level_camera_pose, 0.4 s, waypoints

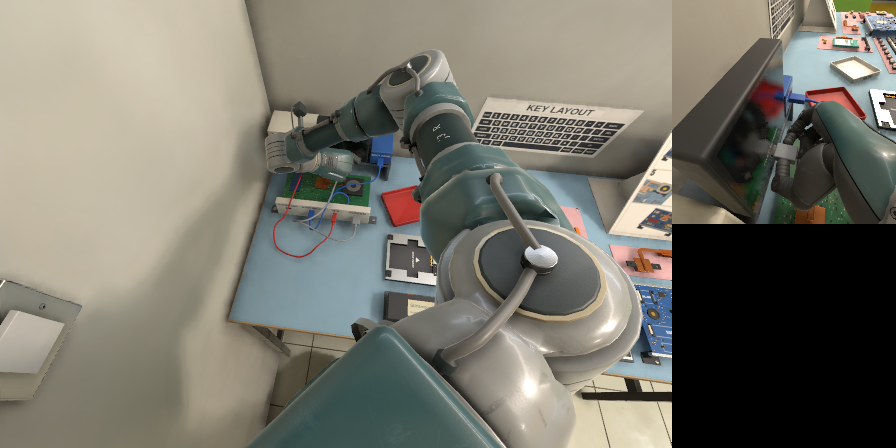R 17 632 558, 15 79 59, 98 -3 -20, 6, tips 16 32 107, 18 62 109, 7 45 63, -10 43 56, -22 42 51. Base. Head -40 60. Camera 713, 0 87 49, 100 0 0
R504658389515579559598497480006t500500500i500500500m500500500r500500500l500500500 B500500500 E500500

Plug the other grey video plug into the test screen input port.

R505658392515579560598497480000t505524485i506473480m500499501 E500499
